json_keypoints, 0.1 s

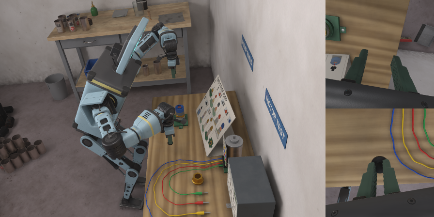R 449 -315 128, 0 0 -100, 32 -95 0, 12. L 406 193 231, 1 0 -100, -6 100 0, 40. Base. Camera 744 -1455 1256, -21 77 -61, 98 17 -12
{"right": {"points": [449.4, -314.7, 248.0, 443.7, -300.0, 127.9, 454.1, -330.5, 128.0]}, "left": {"points": [404.8, 193.0, 351.0, 404.1, 223.6, 231.2, 407.6, 163.3, 230.9]}, "base": [0.0, 0.0, 0.000]}

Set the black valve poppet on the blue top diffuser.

{"right": {"points": [451.3, -269.4, 269.0, 447.5, -260.2, 149.0, 454.0, -279.1, 149.0]}, "left": {"points": [404.7, 193.1, 351.1, 404.0, 223.7, 231.2, 407.5, 163.3, 231.1]}}
